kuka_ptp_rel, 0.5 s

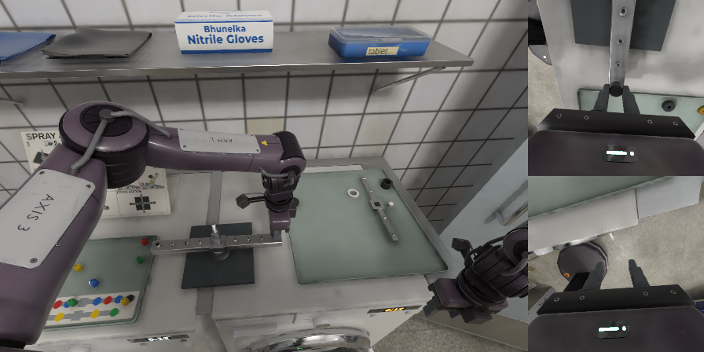R joints 101 81 -122 115 -70 -8 -60, 369 -370 80, 0 0 -100, 4 -100 0, 46. L joints 97 7 -115 76 -68 12 80, 525 19 105, 0 0 -100, 98 18 0, 23. Torso joints 811. Base. Camera 143 11 677, 72 8 -69, 11 -99 0

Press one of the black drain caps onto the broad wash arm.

L: PTP_REL {A1 -1.64, A2 -1.01, A3 -0.85, A4 -1.79, A5 0.70, A6 -0.53, A7 -0.53}
L: GRIP(0.0)
